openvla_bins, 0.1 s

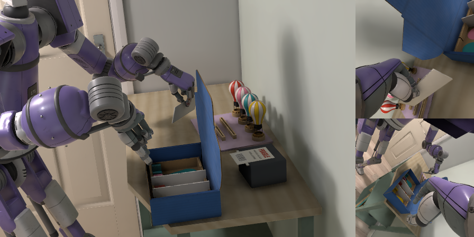R -71 82 1230, 49 78 39, -14 -38 92, 18, tips 15 24 125, 15 70 126, 6 43 74, -10 40 66. L 25 -52 1794, 17 71 68, -94 -9 34, 0, tips 14 -41 123, 17 -52 125, 7 -44 63, -10 -42 56. Base. Camera 815, -9 -92 -39

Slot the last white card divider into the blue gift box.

128 128 128 128 128 128 46 128 128 128 128 128 128 128 128 128 128 128 128 119 138 113 129 142 135 0 129 128 128 128 128 128 128 127 127 128 128 128 128 128 128
